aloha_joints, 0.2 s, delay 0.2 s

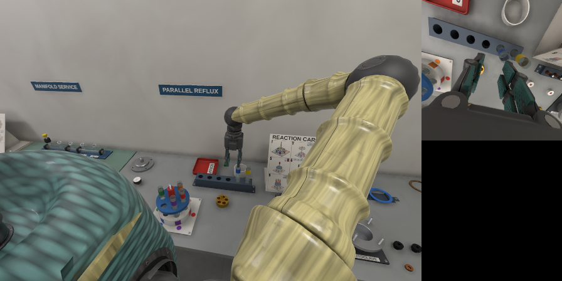R joints 113 27 52 100 -72 -61 -127, 753 -84 200, -1 -1 -100, 13 -99 0, 37. Torso joints 746. Base. Camera 24 -238 789, 79 29 -54, 32 -95 -4
[1.965, 0.479, 0.899, 1.739, -1.257, -1.073, -2.212, 0.33, 0.746, 0.000, 0.000, 0.000]

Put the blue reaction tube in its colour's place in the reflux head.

[1.947, 0.489, 0.892, 1.682, -1.257, -1.077, -2.270, 0.33, 0.747, 0.000, 0.000, 0.000]
